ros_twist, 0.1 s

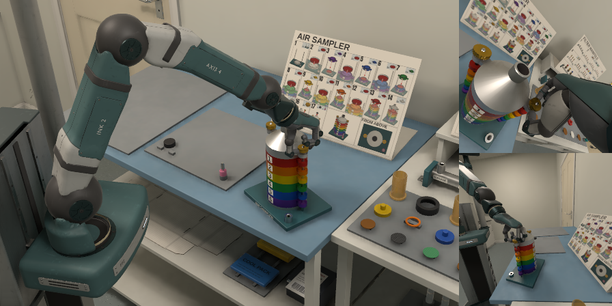R 479 375 201, 5 -6 -100, 68 73 0, 16, tips 17 25 107, 17 68 107, 6 43 69. Base. Camera 658 -908 1085, -23 80 -56, 97 24 -6

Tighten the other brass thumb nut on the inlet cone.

twist: {linear: {x: 0.006, y: 0.003, z: -0.001}, angular: {x: -0.24, y: -0.31, z: 0.54}}
gripper: {position: 0.018}
thumb: {thumb_x: -0.010, thumb_y: 0.007, thumb_z: -0.009}
index: {index_x: -0.009, index_y: 0.010, index_z: 0.006}
middle: {middle_x: 0.000, middle_y: 0.000, middle_z: 0.019}
cmd_vel: {linear: {x: 0.000, y: 0.000}, angular: {z: 0.00}}
